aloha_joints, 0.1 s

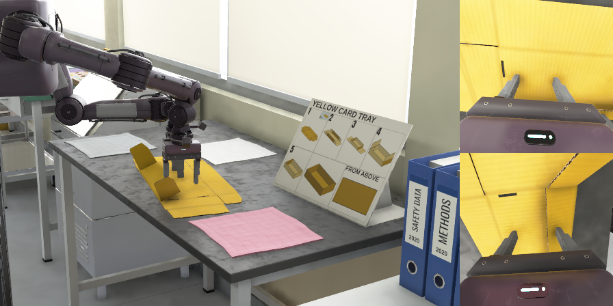R joints 74 15 -100 71 -72 -9 46, 495 -59 833, -2 0 -100, -99 -16 2, 80. L joints 13 -6 -7 82 -38 -96 55, 496 100 815, 1 0 -100, 16 -99 0, 70. Torso joints 794. Base. Camera 342 -2146 1523, 14 95 -28, 99 -14 0
[0.230, -0.097, -0.123, 1.426, -0.655, -1.682, 0.954, 0.63, 1.292, 0.270, -1.749, 1.238, -1.254, -0.154, 0.804, 0.73, 0.794, 0.000, 0.000, 0.000]

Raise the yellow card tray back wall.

[0.229, -0.093, -0.126, 1.411, -0.654, -1.673, 0.954, 0.63, 1.284, 0.275, -1.755, 1.244, -1.234, -0.171, 0.804, 0.73, 0.793, 0.000, 0.000, 0.000]
